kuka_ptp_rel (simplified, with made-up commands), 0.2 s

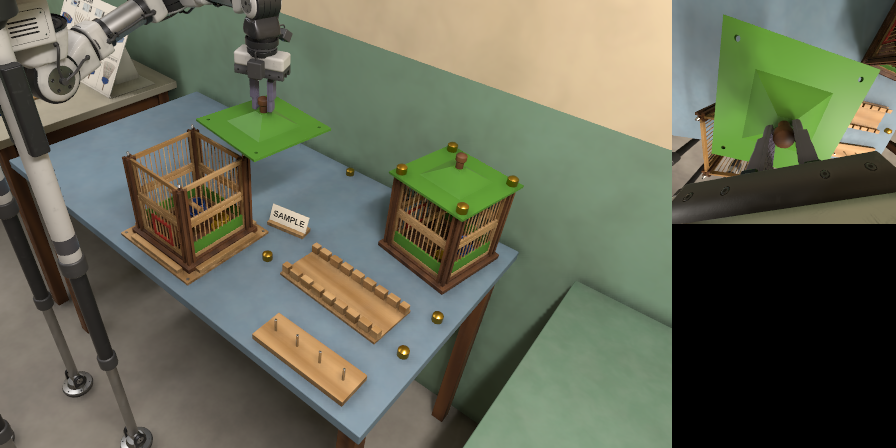R joints -7 106 76 106 71 99 -125, 543 -342 345, 1 0 -100, 39 -92 0, 25. Torso joints 674. Base. Camera -223 -1129 889, 63 46 -63, 63 -77 7

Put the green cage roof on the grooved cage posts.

PTP_REL {A1 -0.56, A2 1.27, A3 -0.60, A4 5.13, A5 -1.67, A6 -1.90, A7 -8.99}
GRIP(0.0)
